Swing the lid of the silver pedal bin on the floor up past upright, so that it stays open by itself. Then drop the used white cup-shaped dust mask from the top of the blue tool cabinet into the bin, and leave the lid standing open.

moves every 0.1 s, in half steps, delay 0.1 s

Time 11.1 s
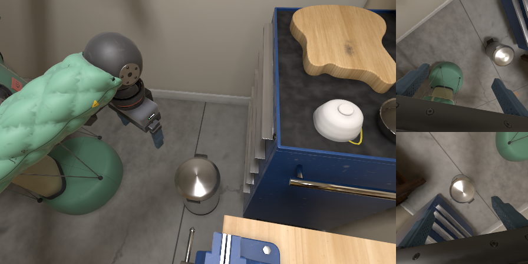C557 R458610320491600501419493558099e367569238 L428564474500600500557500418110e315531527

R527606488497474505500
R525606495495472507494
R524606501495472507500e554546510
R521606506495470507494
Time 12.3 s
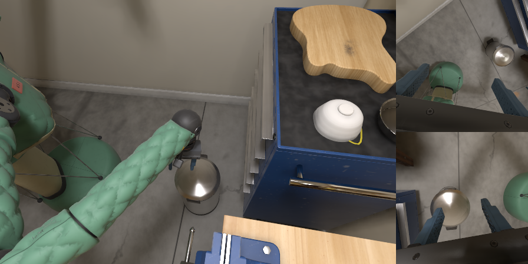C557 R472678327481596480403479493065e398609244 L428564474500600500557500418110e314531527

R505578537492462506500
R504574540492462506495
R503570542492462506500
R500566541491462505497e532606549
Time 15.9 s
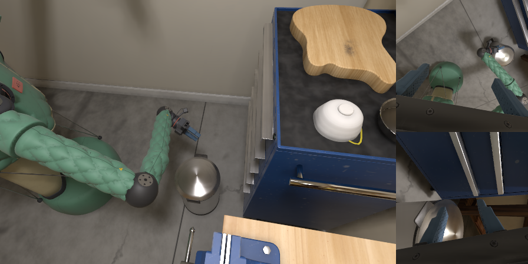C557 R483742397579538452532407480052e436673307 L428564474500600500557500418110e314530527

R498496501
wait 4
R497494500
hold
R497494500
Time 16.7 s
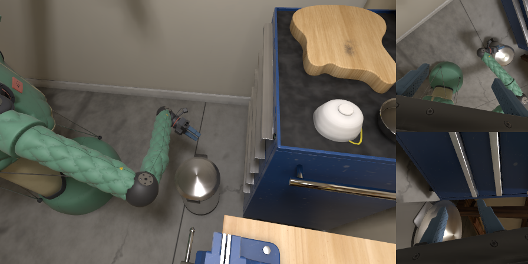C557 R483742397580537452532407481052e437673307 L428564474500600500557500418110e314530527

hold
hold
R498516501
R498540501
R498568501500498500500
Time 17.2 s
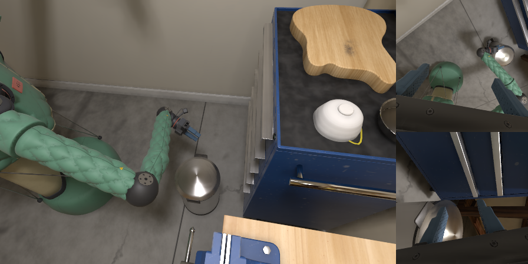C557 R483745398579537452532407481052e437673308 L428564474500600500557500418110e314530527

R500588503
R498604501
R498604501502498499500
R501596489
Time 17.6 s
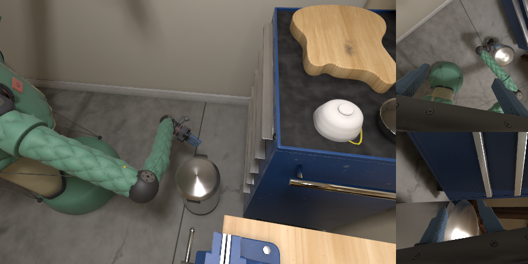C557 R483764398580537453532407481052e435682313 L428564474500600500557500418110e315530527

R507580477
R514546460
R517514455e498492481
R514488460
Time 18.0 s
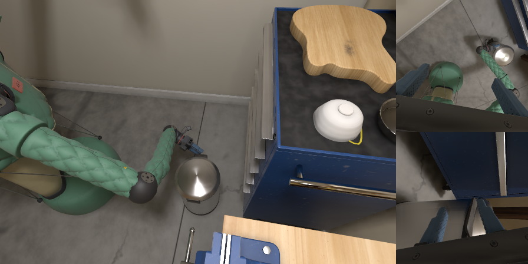C557 R485779392580537453532407481052e432688314 L428564474500600500557500418110e314530527

R510474471501500502495
R503466485507500499500
R501458492516500497485
R497446497525500495500
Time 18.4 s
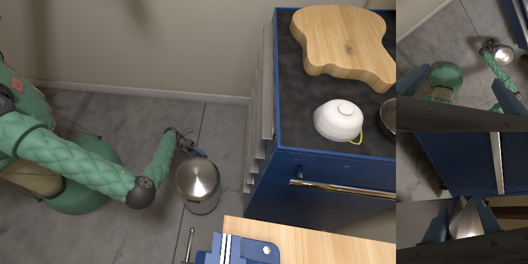C557 R487774387580539455532408478039e432683308 L428564474500600500557500418110e314530527

R498430491533500493500
R497420484538500492500
R497414477538500492500
R496412473538500492500
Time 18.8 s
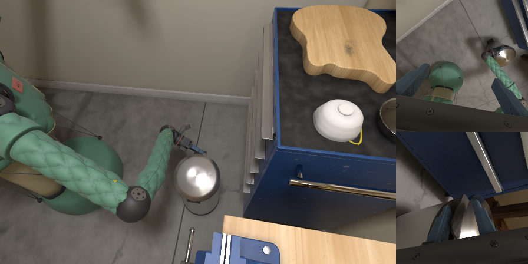C557 R487760384582545465528415456038e430676296 L428564474500600500557500418110e314530527

R495416468538500492500
R494416461539500494500
R493420454538500492500
R491420448538500492500
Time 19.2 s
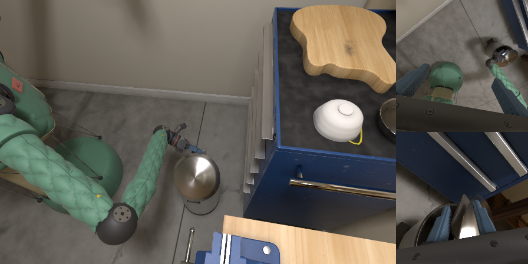C557 R486743377584549478524429434038e425664279 L428564474500600500557500418110e314530527

R490426444538500492500
R490432441538498492500
R491436435539500494500
R488442432539500494500
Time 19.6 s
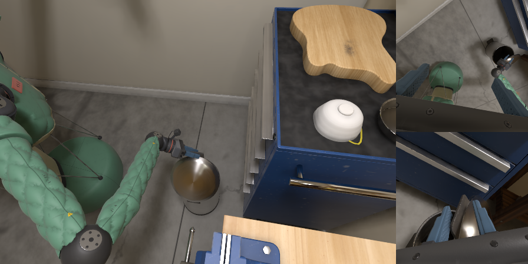C557 R483729365587548492521449417037e415648261 L428564474500600500557500418110e314530527

R487446428538500492500
R486450423538500492500
R487456420538500492500
R485464419538500492500
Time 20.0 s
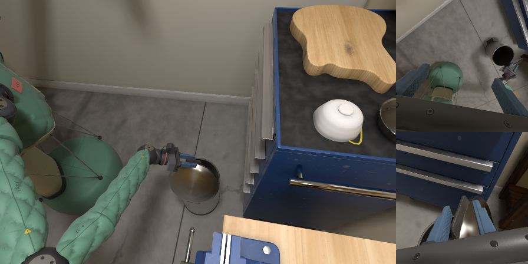C557 R481718350589545505519473406037e402630246 L428564474500600500557500418110e315531527

R486468416538498492500e435430458
R486476413539498494500
R484482415538500492500
R485488419533500493500
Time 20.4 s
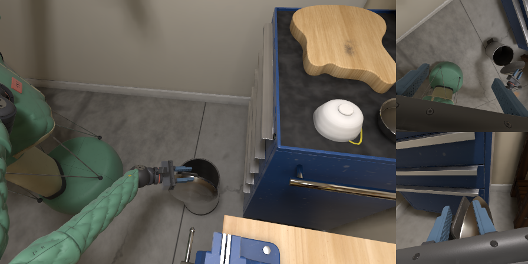C557 R478713333591537517519500402037e387613237 L428564474500600500557500418110e315531527

R486492429532500495500
R490496444525500495500
R491498461517500496500
R495498481
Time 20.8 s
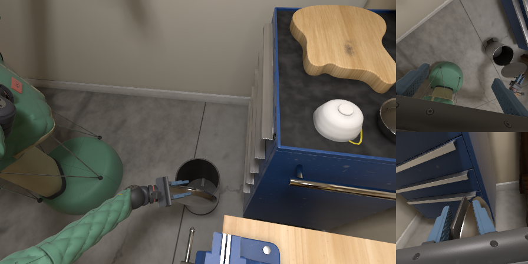C557 R475712319593529524519519404037e378605233 L428564474500600500557500418110e315531527

R498498494
R499496498500500500500
hold
hold
hold
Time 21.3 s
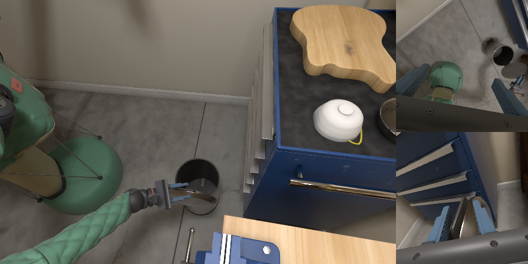C557 R475712318593528525519521404038e377604232 L428564474500600500557500418110e315531527

R499476498
R499452498
R498420501
R501400504498500501503
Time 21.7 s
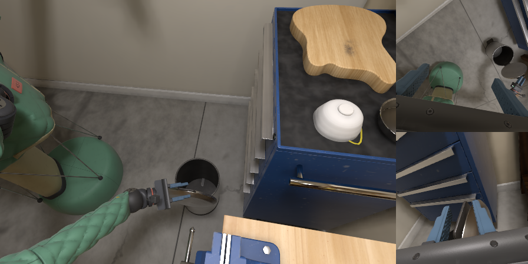C557 R475708317593528524519521404037e374601231 L428564474500600500557500418110e315531527

R506388511498502501500
R511386517497502503513e463458496
R519388523498502504500
R523392528497504505511
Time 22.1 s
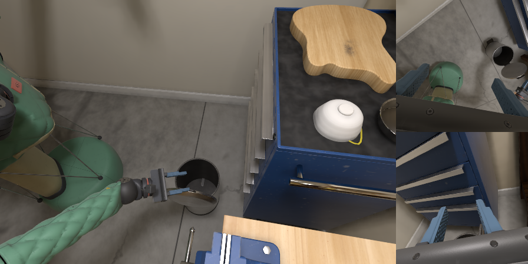C557 R477686319593530523517520404050e364590230 L428564474500600500557500418110e315531527

R525394531495506507500
R525392534494506508511
R527388533495506509500
R525392531495506509511
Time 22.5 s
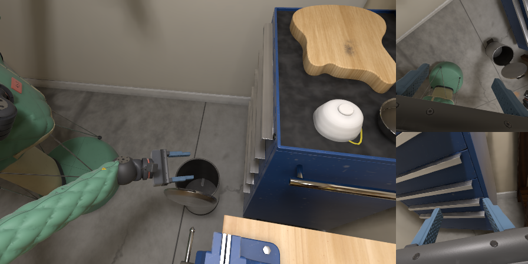C557 R483664326592536518513518402072e362578233 L428564474500600500557500418110e315531527

R525394531494506508500
R527392530492506509511
R531396529492506512500e518406563
R538394528492508512511
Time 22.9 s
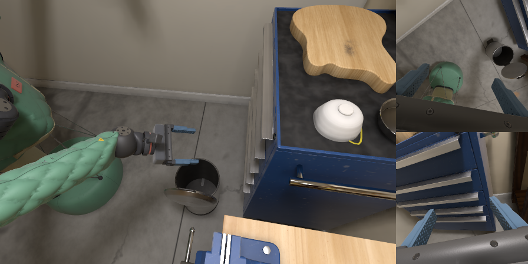C557 R488642332590543512507514401094e363560242 L428564474500600500557500418110e315531527

R547402526493508511500
R559404522493506511505
R571414517493506511500e536422592
R580424515495506509500e553478552
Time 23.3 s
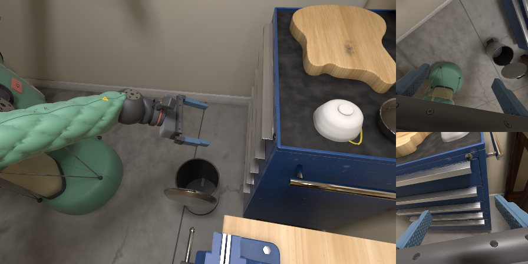C557 R499622337586551505501508400110e366537260 L428564474500600500557500418110e315531527

R589434507495506509500e568512530
R598442500495506509500e579532518
R598454497495506507500e582526531
R603462493495506507500e582514549
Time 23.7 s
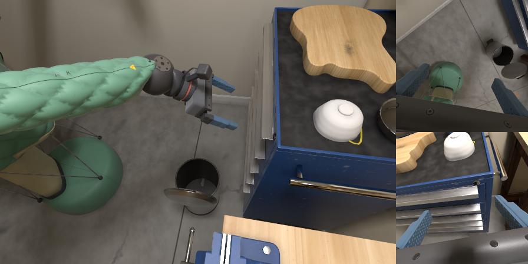C557 R518608339582558499496504400110e376535268 L428564474500600500557500418110e315531527

R603468493495504504500e579508559
R606474491497502503500
R611482487498502501500
R613490483
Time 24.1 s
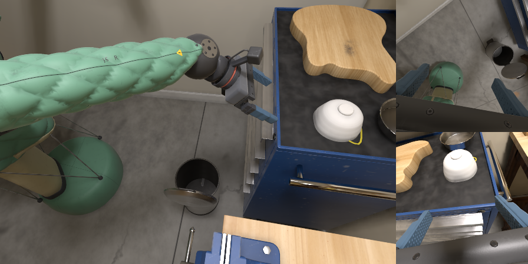C557 R541602338579561495493501400110e391537278 L428564474500600500557500418110e314531527

R608496481
R600498483499500498500
R574498486
R549498491e549528538
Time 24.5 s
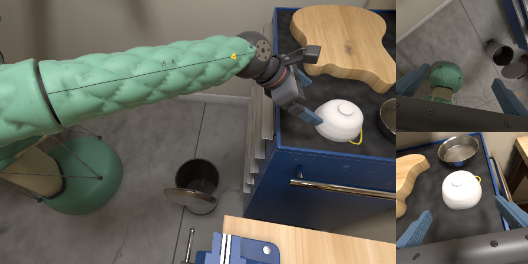C557 R565602334578562494492500400110e406545286 L428564474500600500557500418110e314531527

R523494494
hold
hold
hold
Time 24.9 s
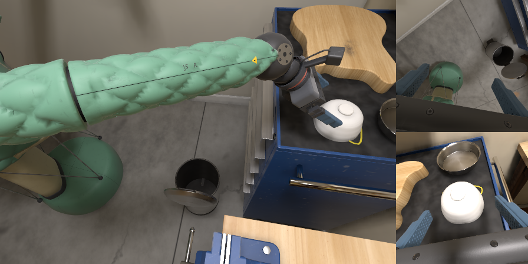C557 R572602333578562494492500400110e411547290 L428564474500600500557500418110e314531527

hold
hold
R511508504
R526520507
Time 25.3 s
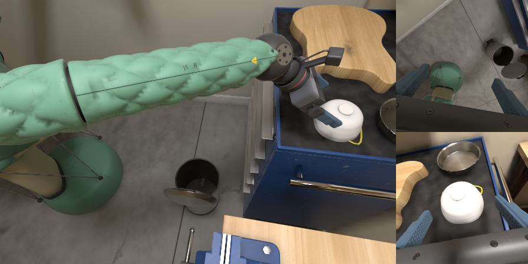C557 R572602333578562494492500400110e411547290 L428564474500600500557500418110e314531527

R542534507
R551538505
R547538500
R540534498
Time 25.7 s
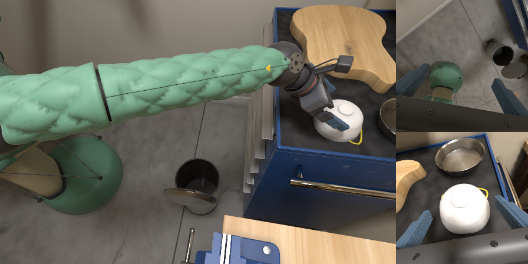C557 R580609334578562494492500400110e418552295 L428564474500600500557500418110e314531527

R532524497
R524518498
R511508501
R501500502
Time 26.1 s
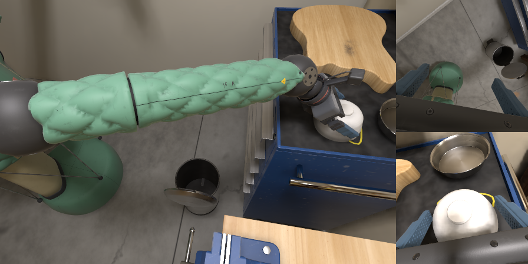C557 R589616333578562494492500400110e425559299 L428564474500600500557500418110e314531527

hold
R496494501500500500468
hold
hold
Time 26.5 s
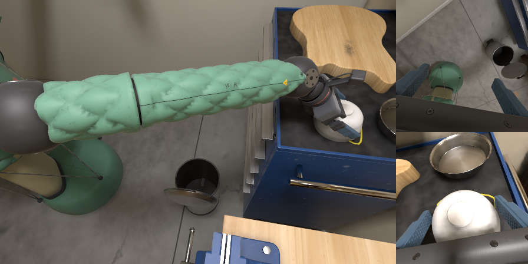C557 R589617333578562494492500400109e425559300 L428564474500600500557500418110e314531527

hold
R496492501
R494480499
R493462501e508500516
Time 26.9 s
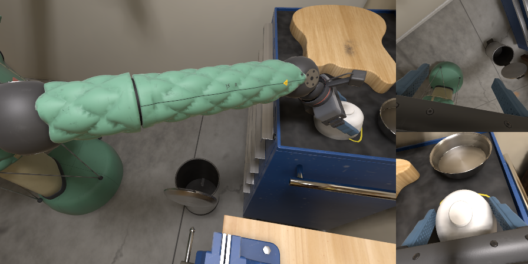C557 R589617333578562494492500400089e426559300 L428564474500600500557500418110e314531527

R486444501
R480432504
R480442501
R484458500
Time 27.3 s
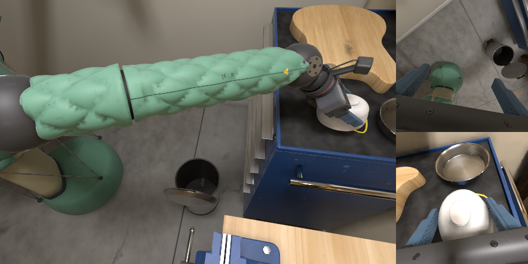C557 R588607334578562494492500400081e423556299 L428564474500600500557500418110e314530527

R490478500
hold
hold
hold
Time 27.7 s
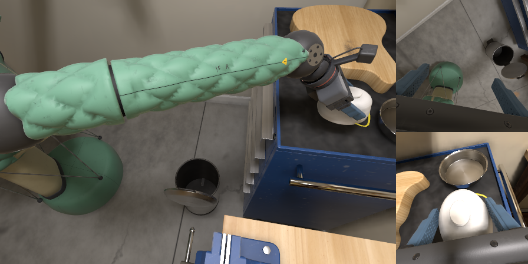C557 R586602334578562494492500400079e421554298 L428564474500600500557500418110e314530527

hold
hold
R494494502
R493494501
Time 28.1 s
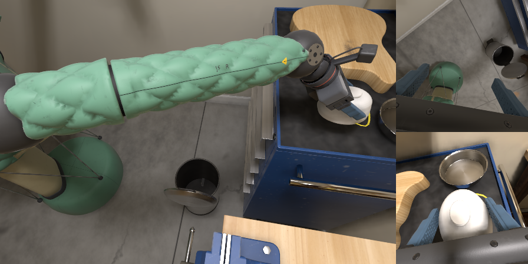C557 R586602334578562494492500400079e421554298 L428564474500600500557500418110e314530527

hold
hold
R496494501
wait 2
R496496501e519532498
Re521546485
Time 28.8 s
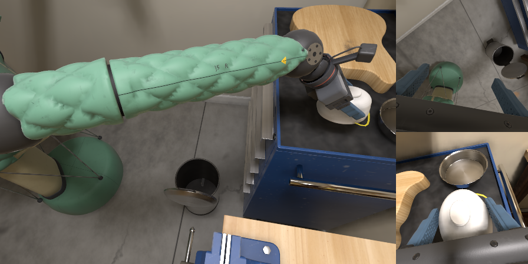C557 R585602334578562494492500400079e421554298 L428564474500600500557500418110e314530527

Re523552484
Re522548489
R494496502e522548489
R480494504e509532485
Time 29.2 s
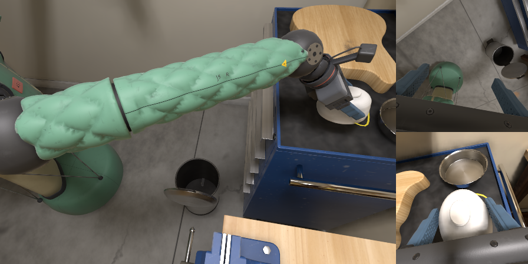C557 R585602334578562494492500400079e423562292 L428564474500600500557500418110e314531527

R459492507
R432490514
R409490518
R392492519
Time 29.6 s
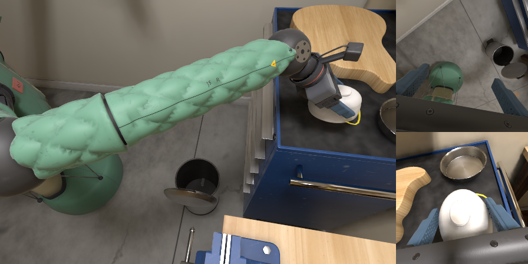C557 R578602335579562494492500400079e419564284 L428564474500600500557500418110e314530527

R387494520
R386496521
R384498522
R387502523
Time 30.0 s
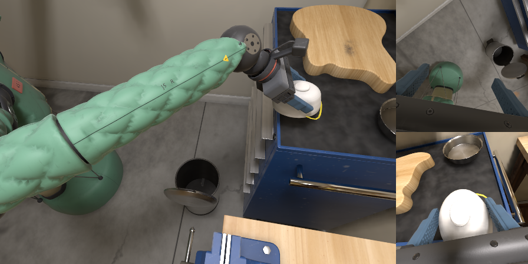C557 R555601340579561494492500400079e408565270 L428564474500600500557500418110e314531527

R387508520e472532453
R387518520500500503500
R388528522501500504500
R394540519501500507500
